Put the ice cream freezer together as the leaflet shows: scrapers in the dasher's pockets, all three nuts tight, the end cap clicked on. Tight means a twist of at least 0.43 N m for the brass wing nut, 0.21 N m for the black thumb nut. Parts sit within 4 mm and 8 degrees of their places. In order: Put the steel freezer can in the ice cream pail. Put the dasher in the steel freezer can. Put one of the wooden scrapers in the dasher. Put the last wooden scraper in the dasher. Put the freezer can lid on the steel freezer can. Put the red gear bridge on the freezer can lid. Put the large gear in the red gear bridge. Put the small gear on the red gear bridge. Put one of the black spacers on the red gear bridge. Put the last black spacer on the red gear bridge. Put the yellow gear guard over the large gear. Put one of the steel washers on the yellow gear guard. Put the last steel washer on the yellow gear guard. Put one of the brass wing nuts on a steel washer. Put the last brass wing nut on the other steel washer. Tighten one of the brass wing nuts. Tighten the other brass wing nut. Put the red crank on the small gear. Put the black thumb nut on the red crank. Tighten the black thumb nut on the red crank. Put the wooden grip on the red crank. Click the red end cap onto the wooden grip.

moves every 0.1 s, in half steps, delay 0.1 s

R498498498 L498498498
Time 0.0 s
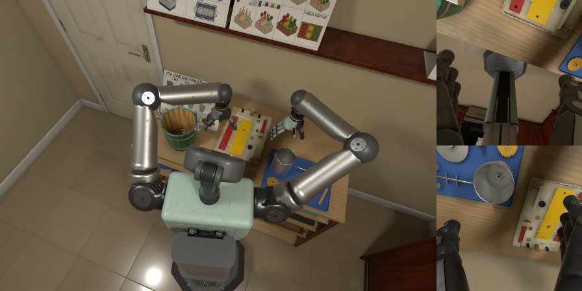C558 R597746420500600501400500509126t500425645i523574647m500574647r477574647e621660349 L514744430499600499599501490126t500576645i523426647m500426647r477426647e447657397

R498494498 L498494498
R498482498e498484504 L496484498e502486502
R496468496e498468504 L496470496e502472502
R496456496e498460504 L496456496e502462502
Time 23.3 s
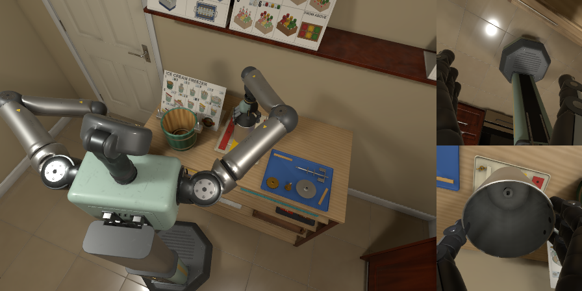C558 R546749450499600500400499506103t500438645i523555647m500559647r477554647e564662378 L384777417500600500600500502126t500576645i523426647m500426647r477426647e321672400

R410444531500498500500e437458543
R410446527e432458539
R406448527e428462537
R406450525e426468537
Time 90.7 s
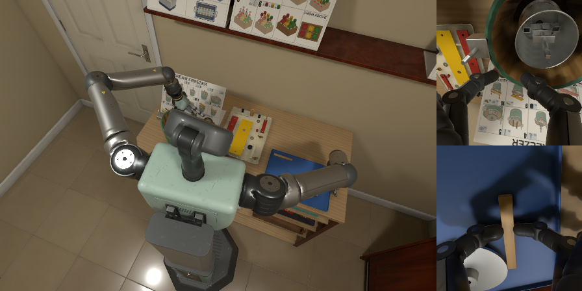C558 R666830391506600497586493449010t500484628i523592637m500512630r477594636e628707348 L468764466520598504415516550027t500523645i523397629m500479646r477401632e393671426

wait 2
R498494498
R498490498
R498482498
R498474498
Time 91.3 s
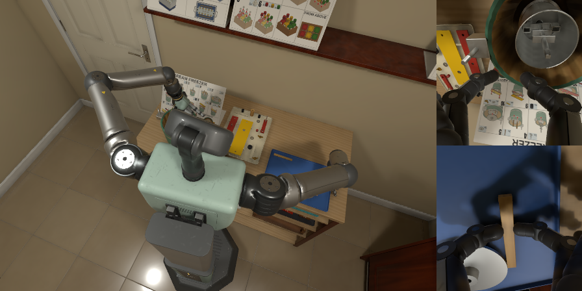C558 R666830391506600497586493449010t500484628i523591638m500512631r477592637e628707348 L468765467520598504415516550027t500523645i523397629m500479646r477401632e393671426

R498468498
R496468498
R496478498
hold
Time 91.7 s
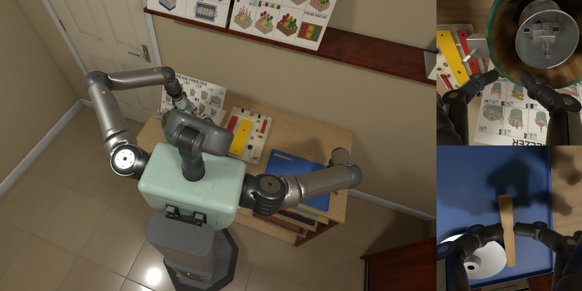C558 R665824391506600497586493449010t500484628i523591638m500512631r477591637e630702344 L468764466520598504415516550027t500523645i523397629m500479646r477401632e393671426

hold
hold
hold
R476476506500508506500 L514500470506502490500
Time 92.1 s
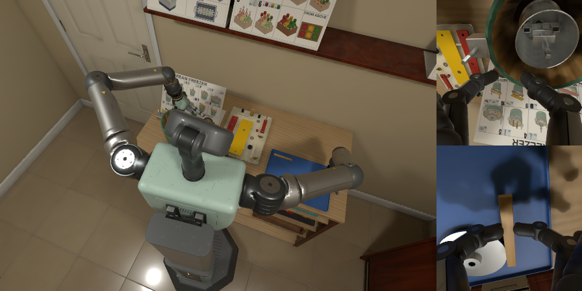C558 R666823391506600497586493449010t500484628i523591638m500512631r477591637e630702345 L469764467520598504415516550027t500523645i523397629m500479646r477401632e393671426

R450454515500516512500 L531502442510504478500
R432444523500520516500 L543502427514504468500
R420444527498524520500 L555504421516504462500
R414448535500524522500 L567510427514506462500
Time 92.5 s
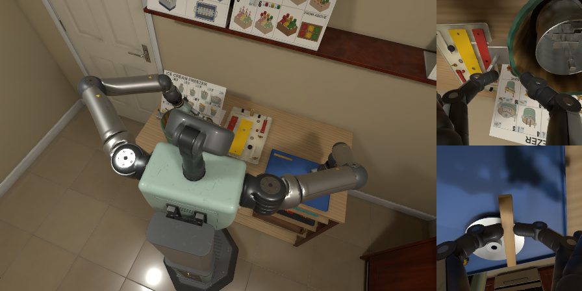C558 R654814395496600497579501439010t500484628i523591638m500512631r477591637e632698342 L477765454537592511420526553027t500523645i523397629m500479646r477401632e382678420

R414456539502524522500 L577516439512506462500e480544490
R416464539502526520500 L585522455509506460500e498548502
R413466541504526520500 L594528463507506458500
R410470539504524520500 L592530469507506458500
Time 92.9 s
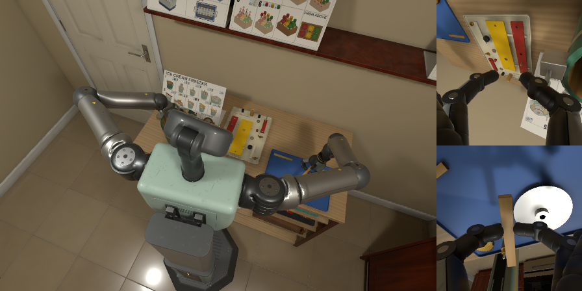C558 R635805404480598501564514425010t500484628i523591638m500512631r477591637e632696341 L496769442563576515432544559027t500523645i523397629m500479646r477401632e381689420

R408472537506524522500 L590530469505506458500
R406474537508524520500 L590532467503506458500e538582516
R406476537510524520500 L590534465503506458500e548586515
R406480535510524520500 L586532465501504460500e554590509
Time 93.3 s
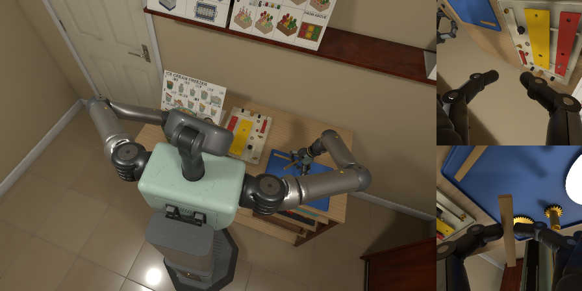C558 R617800412468594509549525416010t500484628i523591638m500512631r477591637e632696339 L514774436581557514448558562027t500523645i523397629m500479646r477401632e386701422

R406484535510524518500 L576526469500504464500e554584503
R402484533512526518500 L554518477500504474500e542560501
R402486531514526518500 L528510488502502486500
R400486527514524516500 L508504494502500494500
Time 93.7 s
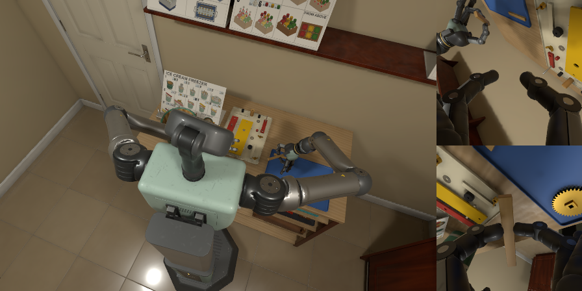C558 R596796421458588524528537411010t500484628i523591638m500512631r477591637e633698336 L531779430593535511466570563027t500523645i523397629m500479646r477401632e396717423

R396488527516524514500e498514500 L500502496
R398492527518526514500e496516506
R398494525518526514500
R404494523516524512500
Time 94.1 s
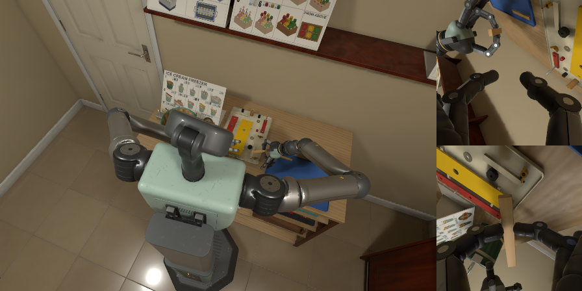C558 R571794428455578544503551414010t500484628i523591638m500512631r477591637e632703336 L532780429594533512468570564027t500523645i523397629m500479646r477401632e397719423

R416496521516520510500
R440498515512514506500
R466498508506508504500
R486498502
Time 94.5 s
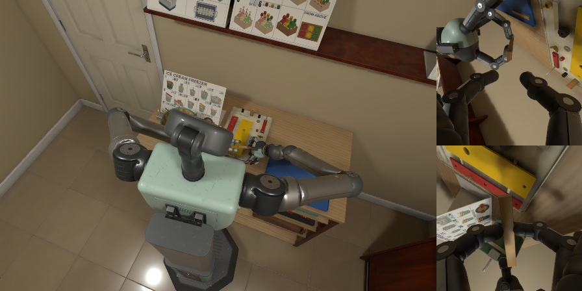C558 R556793433457570556489558419010t500484628i523591638m500512631r477591637e630709339 L532780429594533511468570564027t500523645i523397629m500479646r477401632e397719423

hold
R500500498502500500500
hold
hold
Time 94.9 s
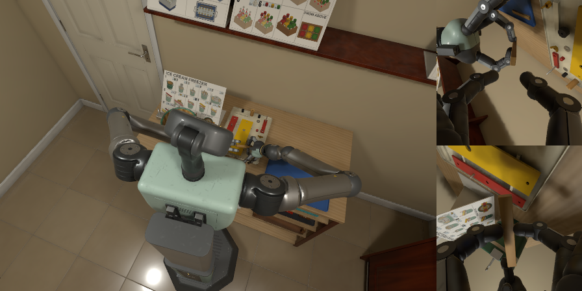C558 R555793433457569557488559420010t500484628i523591638m500512631r477591637e630709339 L532780429594533511468570564027t500523645i523397629m500479646r477401632e397719423

hold
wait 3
L496498498
hold
hold
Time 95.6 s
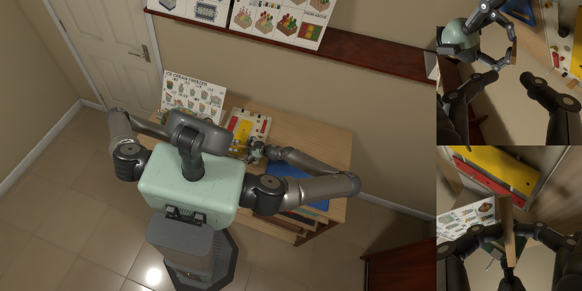C558 R555793433457569558488559420010t500484628i523591638m500512631r477591637e630709339 L532780429594533511468570564027t500523645i523397629m500479646r477401632e397719423

hold
L506508494500504496500t500497500m500503500r500497497
L512518490500506494500t500498500i500501501m500502500
L516520492500504496500t500496499i500505504m500506498r500499500
L520516496500504498500t500498500i500500501m500501500r500496497
